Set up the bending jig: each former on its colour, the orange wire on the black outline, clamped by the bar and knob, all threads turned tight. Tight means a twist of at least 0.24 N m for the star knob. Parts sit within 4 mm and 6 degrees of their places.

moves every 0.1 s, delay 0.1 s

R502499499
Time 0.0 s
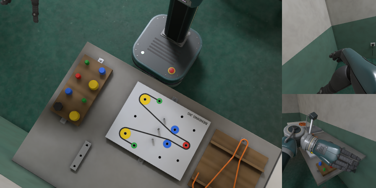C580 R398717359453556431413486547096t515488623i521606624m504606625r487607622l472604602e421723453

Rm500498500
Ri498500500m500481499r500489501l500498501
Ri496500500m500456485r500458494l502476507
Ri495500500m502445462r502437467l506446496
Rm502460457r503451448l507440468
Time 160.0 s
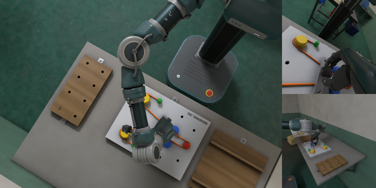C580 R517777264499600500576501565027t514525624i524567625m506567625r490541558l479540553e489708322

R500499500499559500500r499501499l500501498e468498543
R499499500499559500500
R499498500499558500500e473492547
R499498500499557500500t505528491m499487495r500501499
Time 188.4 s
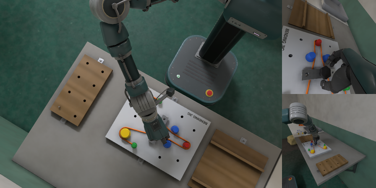C580 R516778264499600500554501416045t515516624i524577625m506577625r490540566l479539559e475685346

R502500500500488501500e493527509
R502500500500488500500
R500501501501481500500e495537507
R500501502501468501500
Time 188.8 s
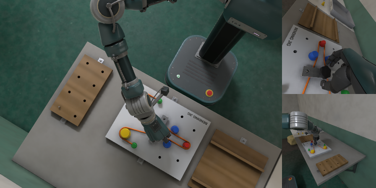C580 R517778264499600501570501429045t515516624i524577625m506577625r490540566l479539559e473695349

R501502502501457501500e505542489
R502500500500449500500
R503501500501444500500
R503500500501442500500e526510452
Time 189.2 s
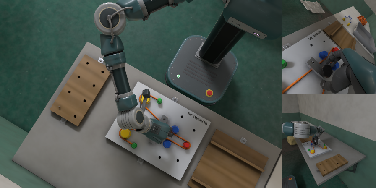C580 R516778264499600500599501488045t515516624i524577625m506577625r490540566l479539559e477709341

R503500501501442500500
R502499501500441501500e532499453
R502499501500441501500e534495455
R501498500500441502500
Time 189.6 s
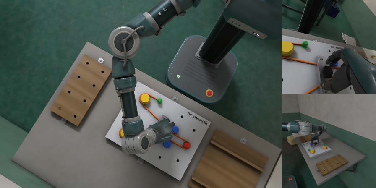C580 R517778264500600500578500563045t515516624i524577625m506577625r490540566l479539559e489709323

R501499501501441502500e531491468
R501499501501441502500
R500498500500443502500
R500499500500450501500e513489488
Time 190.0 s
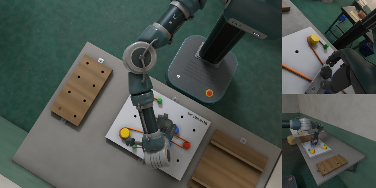C580 R517778264500600500509500600045t515516624i524577625m506577625r490540566l479539559e498706313

R500498500500461501500
R501499500500477501500
R501499500
hold
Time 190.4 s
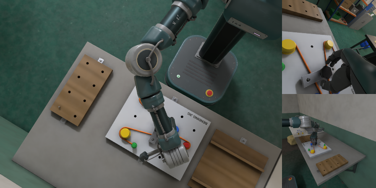C580 R517778264500600501472499596045t515516624i524577625m506577625r490540566l479539559e500703311

hold
Rt500501500m500499500
Rt500505500i499495500m500495500
Rm500495500
Rt500505500i500495500m500495500
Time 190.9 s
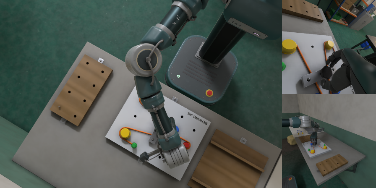C580 R516778264499600501472499596037t515521625i523573625m506573625r490540566l479539559e500703311

Rt500505500i500495500m500495500
Rt500504500i500495500m500495500
Rt500505500i500495500m500495500
Rt500501500i500499500m500499500
Rt501512497i499495499m500495498r500500499l500500499
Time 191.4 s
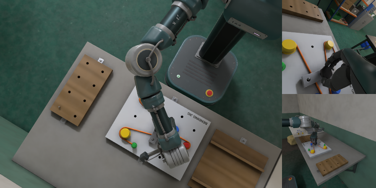C580 R516778264499600500473499596029t515524625i524568626m506568626r490540565l478539559e500703311

Rt502523493i499490497m499490496r500500497l501500497
Rt503529490i498486496m499487494
R501499501500509500500r500500497l501501497
R501499501500524500500t503528491i498485496m500486495r500500497
R501500501500540501500l500500498e497509503
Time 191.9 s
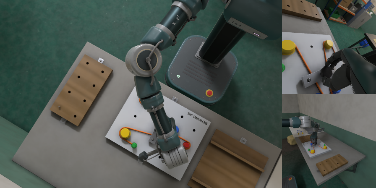C580 R516778264500600501486499599027t515525624i524568625m506567625r490540562l479540556e500705312

R501500501500551501500t502528490r500500497l500500498
R500500501499557500500
R500500501499559500500r500501497l500501498e476508524
R500500501499559500500
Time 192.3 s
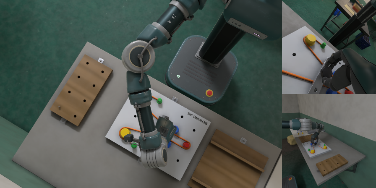C580 R516778264499600500557500582027t513525624i524567625m506568625r490540559l479540553e493708318

R500500501500559500500e470502535
R500500501499559500500t505528490m499485494r500501499l500501498
R500500500499559500500e469497546
R499499500498559500500
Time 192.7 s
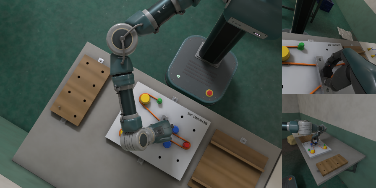C580 R517778264499600501599501515026t514526624i524567625m506568625r490541557l478542551e481708334

R499499500499558501500t505528490r499501499e476488545
R499499500498554501500
R499498500498547501500
R500498500498542500500
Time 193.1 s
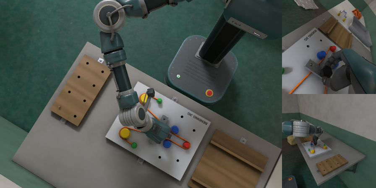C580 R517778265499600501582501443026t515526624i524568626m506568625r490542556l478542551e473703349

R501497500499536500500
R501497500499530500500e503462495
R502497500499525501500e505466491
R503497501500523501500e502483498
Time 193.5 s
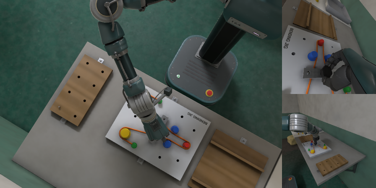C580 R516779265499600501549501413026t515526624i524568626m505567625r489542556l478542551e473691350

R503498501500523500500e497509507
R502498501500523500500e495521510
R502498502500524500500
R502498501500527500500t504527491i497484495r500501500
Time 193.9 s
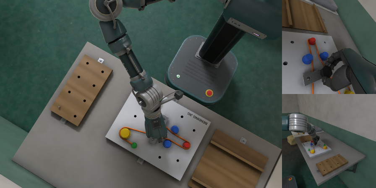C580 R516779264499600501519501402026t515526624i524568626m505567625r489542556l478542551e472696353

R502498501500530500500
R502498501500533501500e503514491
R502499501501534501500
R502499501501534500500
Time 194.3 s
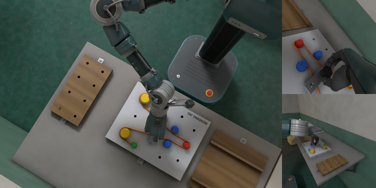C580 R516779264499600500476500403026t513526624i524567626m505567625r490543556l478542551e473703350

R502499501501534500500e509508478
R502499501500534501500t508528490
R502499502500534501500
R501499502501534500500e514509474
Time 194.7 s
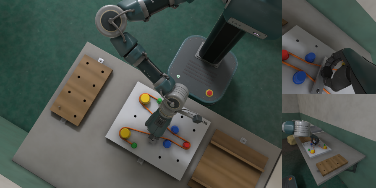C580 R517778264499600499431499428026t510526624i524567625m506568625r490543556l478542551e477707341

R501500502501534500500t511527491
R501499502501527500500
R501499503501519500500t514528491e510504485
R501499501500497500500
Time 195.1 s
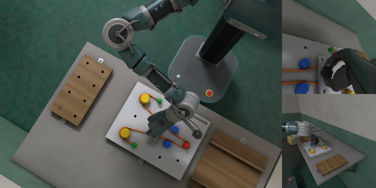C580 R517778264499600499412499452025t508527624i525566625m506569625r490543556l478542551e481709333

Rt517528491
hold
hold
hold
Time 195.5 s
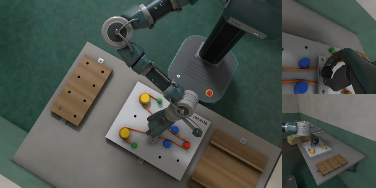C580 R516778264499600499417499445026t511526624i524567625m506568625r490543556l478542551e480709335

Rt512522494i497488497m500488496
Rt504507499i499496499m500496499
Rt500499500i500501500m500501500
Rt500499500i500501500m500501500
Rt501499500i500502500m500502500
Rt501498500i500502500m500502500
Rt502494500i500505500m500505500r500499501l500499501
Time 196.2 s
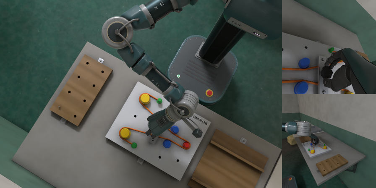C580 R517778264499600499416499445032t510523624i525570626m506571626r490543556l478542551e480709335

Rt503490500i499510500m500510500r500498504
Rt503487500i499514500m500514500r500499503l501498505
Rm500509500r500499507l501499504
Rt502495500m500504499
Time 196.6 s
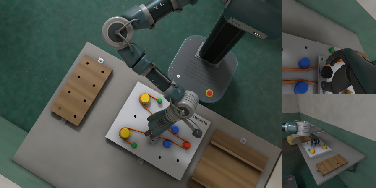C580 R517778264499600499416499445058t514511624i524583626m506584626r490541561l478540555e480709335

Rr500499505l501499503
Rr500500502
Rl500499502
R502498501r500500501l500500502
R502492500
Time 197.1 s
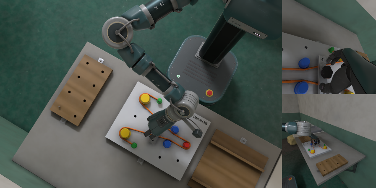C580 R517778264499600500416499445060t515509624i524585626m506585625r490540565l479538558e480709335

R501483500
R502472502499500500500
R503466506498500499500
R503465510493500496500
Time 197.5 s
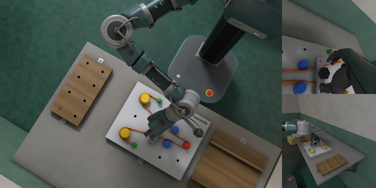C580 R517770264499600499416499445060t515509624i524585626m506585625r490540566l479539559e479705337

R503466512488500492500
R503468515485500491500e484493536
R504469515485500491500e485493537
R505471514486500491500e488494535
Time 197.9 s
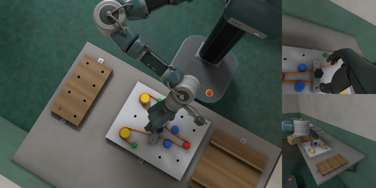C580 R518757269509598482416498445060t515509624i524585626m506585625r490540566l479539559e473701350

R505474513487500491500
R503479510490499493500
R503484508492499495500
hold
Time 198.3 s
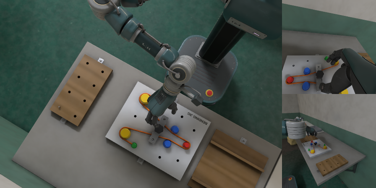C580 R519747273520592467416499445060t515509624i524585626m506585625r490540566l479539559e470700361

R502497502
hold
hold
hold
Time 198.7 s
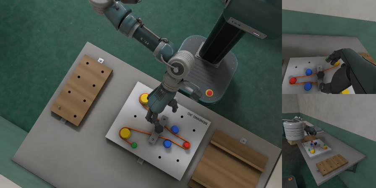C580 R520746274522591465417499445060t515509624i524585626m506585625r490540566l479539559e469701362

hold
R501501500
hold
hold
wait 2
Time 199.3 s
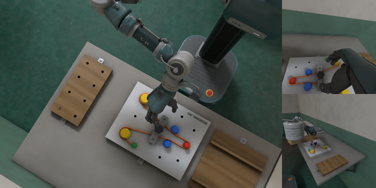C580 R520746274522591465417499445060t515509624i524585626m506585625r490540566l479539559e469701362

hold
hold
hold
hold
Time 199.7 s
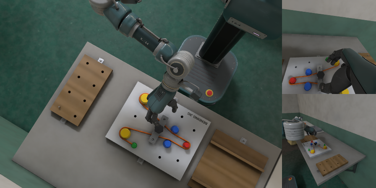C580 R520746274522591465417499445060t515509624i524585626m506585625r490540566l479539559e469701362

hold
hold
hold
hold
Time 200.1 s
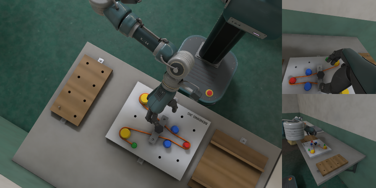C580 R520746274522591465417499445060t515509624i524585626m506585625r490540566l479539559e469701362

done
